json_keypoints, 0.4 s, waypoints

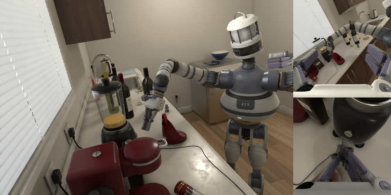R 583 -350 1019, 56 -15 -81, -25 -97 0, 0. L 266 98 1249, 11 -99 -7, -90 -7 -43, 120. Camera 1193 120 1451, -76 -55 -35, -54 83 -15
{"right": {"points": [515.2, -332.6, 1116.6, 585.3, -340.3, 1019.1, 580.4, -359.7, 1019.1]}, "left": {"points": [253.1, 217.1, 1257.7, 202.9, 93.4, 1219.1, 328.9, 102.7, 1279.5]}}

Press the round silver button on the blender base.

{"right": {"points": [532.4, -342.1, 1101.7, 602.6, -349.9, 1004.2, 597.6, -369.3, 1004.2]}, "left": {"points": [253.1, 217.1, 1257.6, 202.9, 93.5, 1219.0, 328.9, 102.7, 1279.4]}}
